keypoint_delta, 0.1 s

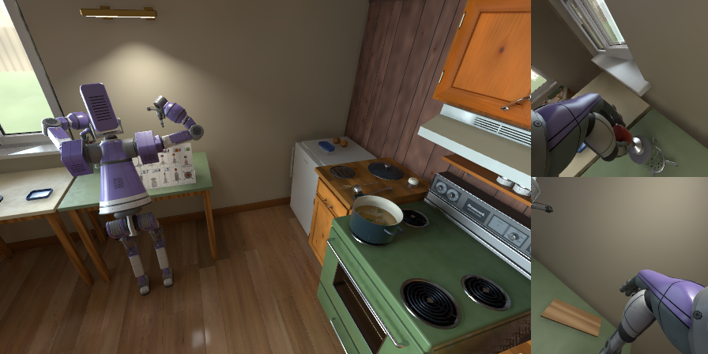R -745 656 1778, -7 98 16, -40 -17 90, 96, tips 15 -12 123, 21 106 124, 4 106 125, -13 107 122. L -1308 826 1763, 0 100 0, 99 0 10, 22, tips 15 -29 124, 24 -67 125, 6 -66 125, -10 -40 63. Base. Camera 1039, 1 53 85, 100 -2 0

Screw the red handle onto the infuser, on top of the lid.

R500500500 L498503500486500489517500509t501482494i499508497m500510496r500500498 B500500500
